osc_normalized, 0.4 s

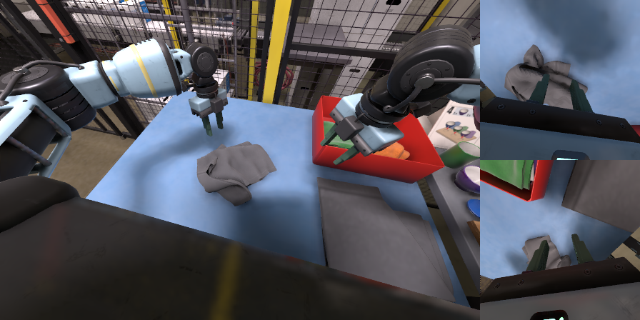R 478 -141 198, 10 10 -99, -81 -57 -14, 45. L 561 205 112, -14 -10 -98, 89 -45 -8, 41. Base. Head 14 54. Camera 184 18 501, 56 14 -81, 25 -97 0

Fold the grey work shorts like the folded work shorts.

[0.000, 0.000, 0.000, 0.000, 0.000, 0.000, 0.18, -0.005, -0.095, -0.246, 0.206, 0.085, 0.295, 0.25, 0.000, 0.000, 0.000, 0.000, 0.000]
